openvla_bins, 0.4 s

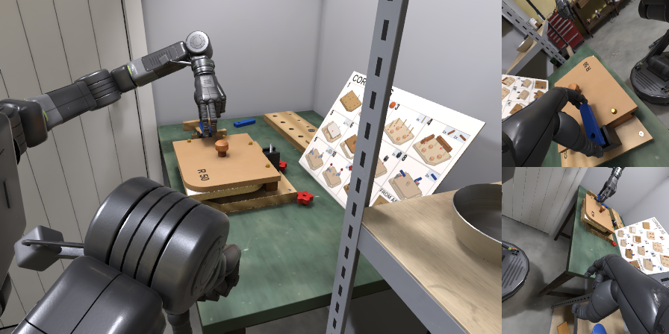R -69 172 417, 0 88 47, 5 -47 88, 35, tips 15 12 124, 15 81 125, 6 43 75, -10 40 67, -21 39 59. L -126 -116 1003, 0 89 47, -31 -44 84, 82, tips 15 3 126, 24 -95 126, 5 -92 126, -10 -43 56, -21 -38 54. Base. Camera 492, 1 -88 -47

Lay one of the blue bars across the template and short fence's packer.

128 128 128 128 128 128 92 128 128 128 128 128 128 128 128 128 128 128 128 128 128 128 128 133 131 128 128 128 176 128 128 128 128 128 128 128 128 128 128 128 128 128 128 128 128 128 128
